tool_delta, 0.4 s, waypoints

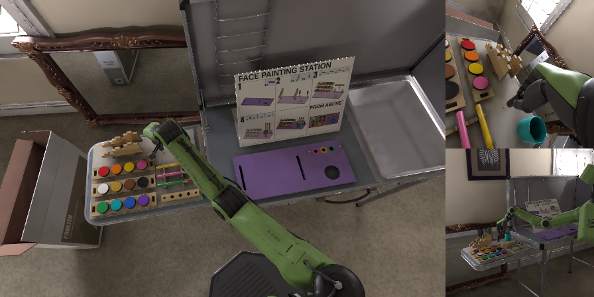R -271 848 402, 0 100 0, -76 0 65, 4, tips 15 35 124, 16 63 125, 6 44 63, -10 43 56. Base. Camera 1691, -2 91 41, 100 2 0

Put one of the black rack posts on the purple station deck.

R402459384471501530496t501513496i502487496m500500500r500500500 B500500500
